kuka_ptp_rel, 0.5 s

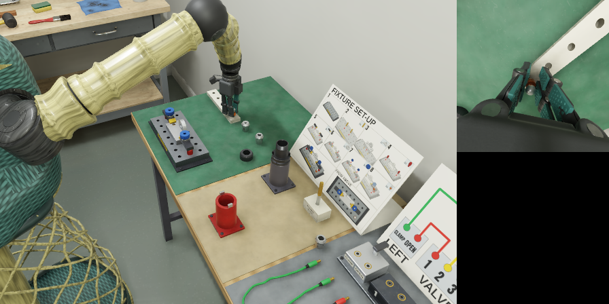R joints 115 19 29 85 130 47 118, 847 -187 894, -1 0 -100, 99 13 -1, 19. Torso joints 707. Camera -216 -1115 1894, 57 50 -66, 66 -75 0

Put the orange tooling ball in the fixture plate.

PTP_REL {A1 2.17, A2 0.57, A3 0.32, A4 1.16, A5 0.39, A6 1.41, A7 0.02}
GRIP(0.0)
